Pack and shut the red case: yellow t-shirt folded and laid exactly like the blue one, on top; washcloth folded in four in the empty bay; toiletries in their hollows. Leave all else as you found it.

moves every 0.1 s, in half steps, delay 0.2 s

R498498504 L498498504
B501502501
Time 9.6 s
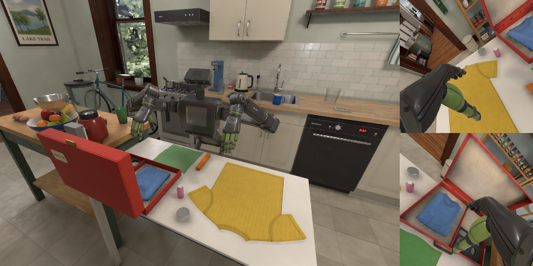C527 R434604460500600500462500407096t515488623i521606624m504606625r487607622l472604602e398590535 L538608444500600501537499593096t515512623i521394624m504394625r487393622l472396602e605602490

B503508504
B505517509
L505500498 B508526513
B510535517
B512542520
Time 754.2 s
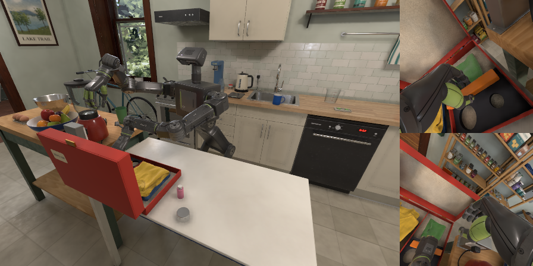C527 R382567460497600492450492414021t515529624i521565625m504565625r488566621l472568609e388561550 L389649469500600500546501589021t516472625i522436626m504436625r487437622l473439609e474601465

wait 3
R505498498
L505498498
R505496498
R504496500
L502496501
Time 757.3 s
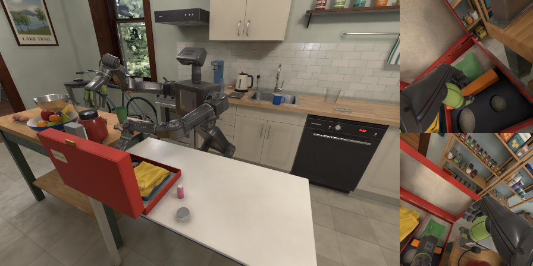C527 R383567460497600492450492414021t515529624i521565625m504565625r488566621l472568609e389561549 L389653466500600500546500589021t516472625i522436626m504436625r487437622l473439609e474600465

L504504500
L503502499
L502502501
hold
hold
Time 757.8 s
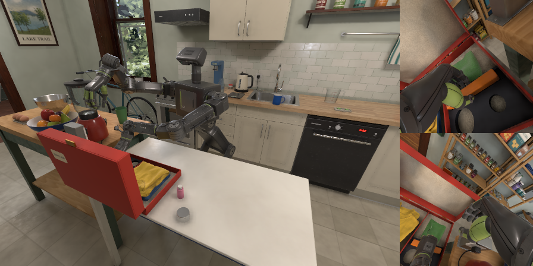C527 R383567460497600492450492414021t515529624i521565625m504565625r488566621l472568609e389561549 L389654466500600500546500589021t516472625i522436626m504436625r487437622l473439609e474601465

hold
L503500499
hold
L504500502
hold
hold
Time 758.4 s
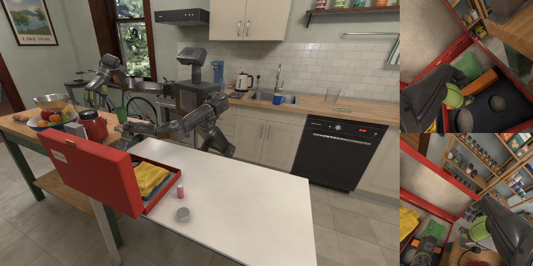C527 R383567460497600492450492414021t515529624i521565625m504565625r488566621l472568609e389561549 L389655466500600500546500589021t516472625i522436626m504436625r487437622l473439609e474601466

hold
Lt500491498i499505499m500501500r500502499
L503498499t500499500i500500501m500501500r500501500
Lt500502500i500498500m500498500r500498500l500498500
Lt500504500i500496500m500495500r500495500l500495500
Lt500506499i500491499m500492500r500493500l500490500
Li500491499m500494500r500492500l500489500
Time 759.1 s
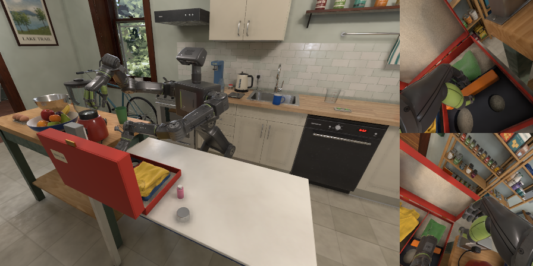C527 R383567460497600492450492414021t515529624i521565625m504565625r488566621l472568609e389561549 L389655466500600500546500589024t516474625i521435626m504435625r487436622l473439609e474601466

Lt500502500i500492500r500495500l500491500
Li500499500
hold
Li500502500
hold
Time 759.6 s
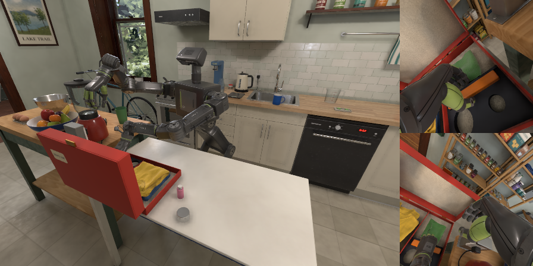C527 R383567460497600492450492414021t515529624i521565625m504565625r488566621l472568609e389561549 L389655466500600500546500589038t515479625i521426625m504428625r487427622l472425609e474601466

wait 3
L502484501
L502470501
L503464499
L504464500
L503464499e495470491
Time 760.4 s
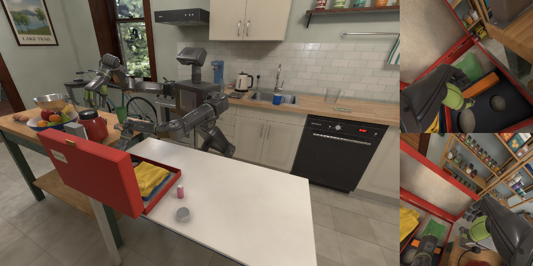C527 R383567460497600492450492414021t515529624i521565625m504565625r488566621l472568609e389561549 L389651466500600500546500589037t515479625i521427625m504427625r487427622l472425609e474600465

L502466501e495464491
L502478501e495474496
hold
L503498499
hold
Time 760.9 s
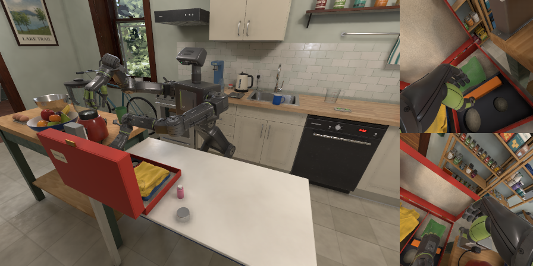C527 R383567460497600492450492414021t515529624i521565625m504565625r488566621l472568609e389561549 L389645466500600500546500589037t515479625i521427625m504427625r487427622l472425609e473593463

L505494498t500506500i500495500m500494500r500494500l500494500
L517482492500502500500t500518500i500483500m500482500r500485500l500486500
L528470486500504500500t500520500i500481500m500481500r500483500l501484499
L535464480500504500500r500486500
L535462480500504500500l500495499
L534462482500504500500m500498500l499497499
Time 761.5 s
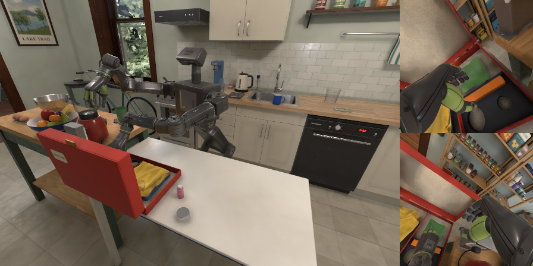C527 R383567460497600492450492414021t515529624i521565625m504565625r488566621l472568609e389561549 L392641465500600500547500588066t515494625i521412626m504412626r487414622l472411609e476592459

L536466478500504500500
L549476467500504500500
L565486452501506498500e564496449
L572492444503506499500e573494447
L573492442500508500500e578496451
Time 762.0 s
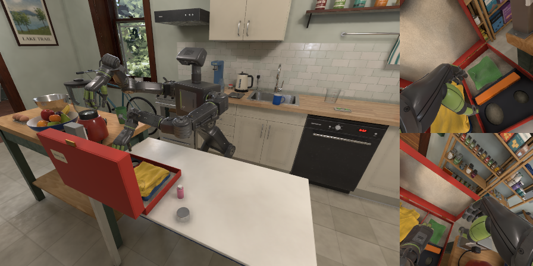C527 R383567460497600492450492414021t515529624i521565625m504565625r488566621l472568609e389561549 L402633458500600499550501586078t515500625i521407625m504407625r487407622l472405607e485589450

L574494445500508500500e580496456
L572492446500506500500
L572492446500506500500
L572492446500508500500
L572492446501508498500
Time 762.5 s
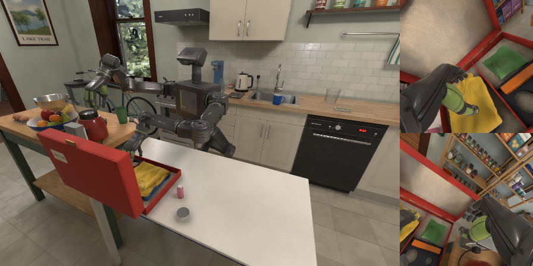C527 R383567460497600492450492414021t515529624i521565625m504565625r488566621l472568609e389561549 L421631443500600500556500583078t515500625i521407625m504407625r487407622l472405607e507588437

L572492446501506498500
L570492445500506500500e585488489
L572492446500506500500
L572492446498506499500
L572492446498506499500
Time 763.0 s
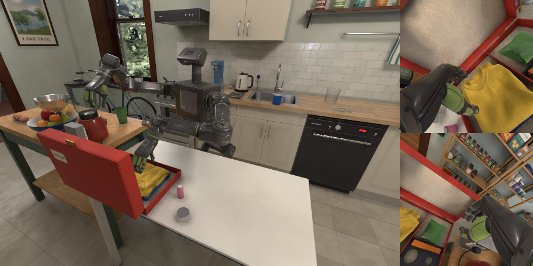C527 R383567460497600492450492414021t515529624i521565625m504565625r488566621l472568609e389561549 L441630428500600500561500579078t515500625i521407625m504407625r487407622l472405607e531586432

L570492445500508500500
L569494447500508500500
L564502447500506500500
L558510447500504500500
L554514447498506499500
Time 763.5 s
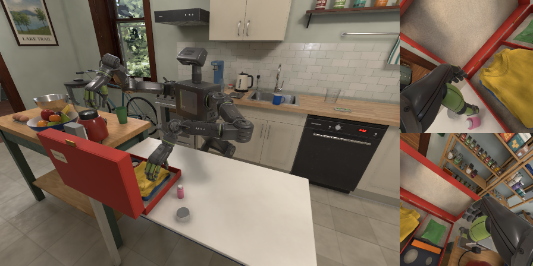C527 R383567460497600492450492414021t515529624i521565625m504565625r488566621l472568609e389561549 L460629413500600500567500575078t515500625i521407625m504407625r487407622l472405607e553584434

L552516446498506499500
L554514447500506500500e532492512
L554514447500504500500e532488512
L554514447498504499500
L552516451498506499500
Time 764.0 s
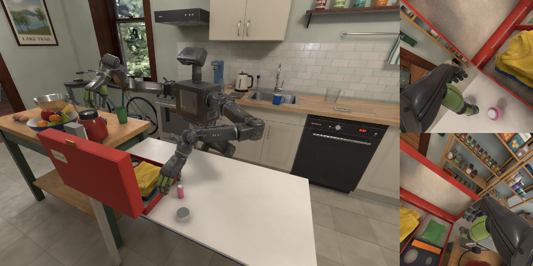C527 R383567460497600492450492414021t515529624i521565625m504565625r488566621l472568609e389561549 L475633399500600500571500571078t515500625i521407625m504407625r487407622l472405607e566583438

L535526465500504500500
L516536483
L508540492
L506540492
L508542492
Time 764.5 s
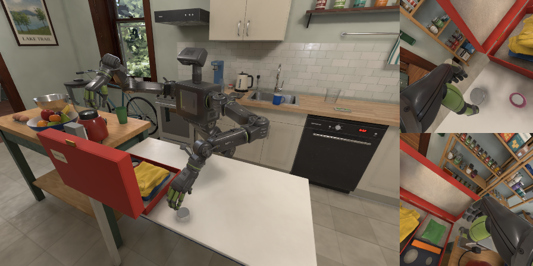C527 R383567460497600492450492414021t515529624i521565625m504565625r488566621l472568609e389561549 L486640387500600500573500568078t515500625i521407625m504407625r487407622l472405607e570583440

L508538492
L506522496
hold
hold
hold
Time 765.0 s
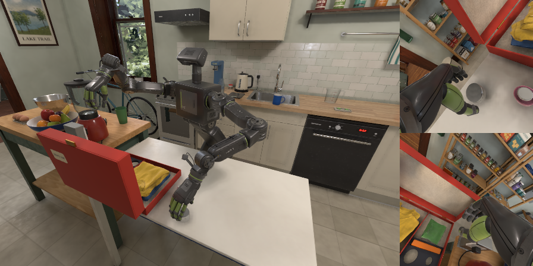C527 R383567460497600492450492414021t515529624i521565625m504565625r488566621l472568609e389561549 L487650385500600500573500569078t515500625i521407625m504407625r487407622l472405607e569586440

hold
hold
L498496505
hold
L498496504
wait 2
